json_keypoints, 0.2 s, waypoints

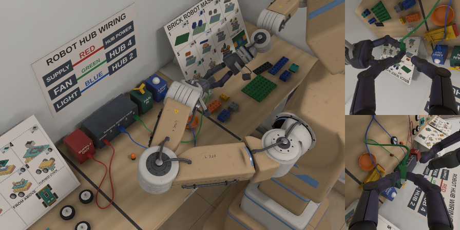R 387 67 213, 35 77 -53, 26 47 85, 5, tips 0 -10 145, 0 12 145. L 375 114 251, 28 -71 -65, 48 69 -54, 32, tips 0 25 146, 0 -24 146. Base. Camera -92 805 1152, 40 -47 -78, -76 -65 -1
{"right": {"points": [344.5, -25.1, 276.5, 383.5, 61.3, 201.8, 390.1, 73.0, 223.2], "thumb": [0.0, -9.8, 145.0], "index": [0.0, 12.1, 145.4]}, "left": {"points": [341.3, 198.9, 329.4, 387.5, 132.0, 237.4, 362.4, 96.1, 265.6], "thumb": [0.0, 24.5, 145.8], "index": [0.0, -24.3, 146.3]}, "base": [0.0, 0.0, 0.000]}

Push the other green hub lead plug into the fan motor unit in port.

{"right": {"points": [344.5, -24.7, 276.6, 384.2, 62.9, 204.1, 389.4, 72.2, 221.1], "thumb": [0.0, 10.6, 133.8], "index": [0.0, -23.5, 122.5]}, "left": {"points": [342.9, 192.1, 320.6, 389.2, 125.0, 228.7, 363.7, 88.8, 257.4], "thumb": [0.0, 25.3, 145.8]}, "base": [0.0, -0.1, 0.000]}
